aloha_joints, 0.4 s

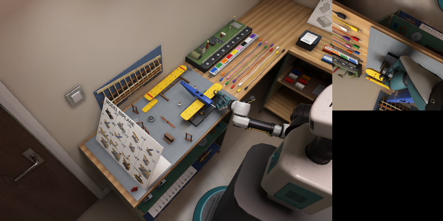R joints -20 25 110 -17 -51 -126, 405 -451 952, 86 -51 0, 0 -1 -100, 0, tips 15 37 124, 16 57 125, 6 44 66, -10 40 58, -21 40 53. Torso joints 449. Base. Camera 212 444 2071, 30 -48 -82, -87 -48 -4
[-0.346, 0.443, 1.929, -0.300, -0.890, -2.194, 0.00, 0.015, 0.037, 0.124, 0.016, 0.057, 0.125, 0.006, 0.044, 0.066, -0.010, 0.040, 0.058, -0.021, 0.040, 0.053, 0.449, 0.000, 0.000, 0.000]

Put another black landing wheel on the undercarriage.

[-0.417, 0.456, 1.985, -0.334, -0.892, -2.134, 0.00, 0.017, 0.053, 0.118, 0.019, 0.042, 0.119, 0.006, 0.045, 0.063, -0.010, 0.041, 0.057, -0.021, 0.041, 0.052, 0.449, 0.000, 0.000, 0.000]
